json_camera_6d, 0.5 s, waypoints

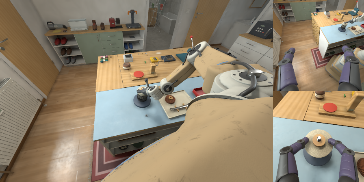R 53 -13 789, -25 -10 96, 95 -24 22, 53, tips 0 -35 146, 0 34 146. L -547 281 58, 12 -28 95, 99 2 -12, 126, tips 0 75 146, 0 -74 147. Base. Head -42 48. Camera 1583, 1 -68 -74
{"right": {"position": [0.053, -0.013, 0.789], "rotation": [-0.205, -0.967, -0.152, 0.946, -0.236, 0.224], "gripper": 0.053, "thumb": [0.000, -0.035, 0.146], "index": [0.000, 0.034, 0.146]}, "left": {"position": [-0.547, 0.281, 0.058], "rotation": [-0.015, -0.959, -0.283, 0.993, 0.019, -0.119], "gripper": 0.126, "thumb": [0.000, 0.075, 0.146], "index": [0.000, -0.074, 0.147]}, "base": [0.000, 0.000, 0.000], "head": [-0.732, 0.846]}

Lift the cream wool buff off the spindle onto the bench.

{"right": {"position": [0.053, -0.014, 0.789], "rotation": [-0.205, -0.967, -0.153, 0.945, -0.236, 0.225], "gripper": 0.036, "thumb": [0.000, -0.025, 0.146], "index": [0.000, 0.027, 0.146]}, "left": {"position": [-0.547, 0.281, 0.058], "rotation": [-0.016, -0.959, -0.282, 0.993, 0.019, -0.119], "gripper": 0.126, "thumb": [0.000, 0.075, 0.146], "index": [0.000, -0.074, 0.147]}, "base": [0.000, 0.000, 0.000], "head": [-0.731, 0.846]}
